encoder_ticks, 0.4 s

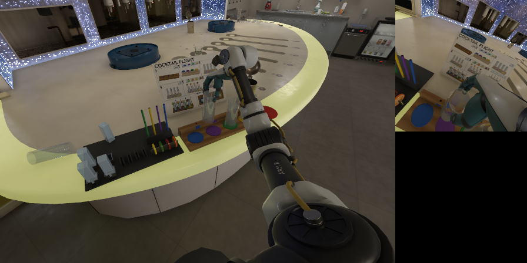R joints 50 42 76 48 -92 6, 573 -487 214, 4 25 -97, 99 -13 0, 53, tips 15 12 125, 24 80 125, 6 80 125, -10 42 56, -22 42 51. Torso joints 405. Base. Head -35 41. Camera 66 -55 595, 60 -43 -67, -58 -81 0
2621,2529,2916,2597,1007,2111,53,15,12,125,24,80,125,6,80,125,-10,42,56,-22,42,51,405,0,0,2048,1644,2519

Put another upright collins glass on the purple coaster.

2509,2609,2984,2693,1062,2143,38,15,24,124,23,74,125,6,73,124,-10,42,57,-21,41,52,405,0,0,2048,1646,2518
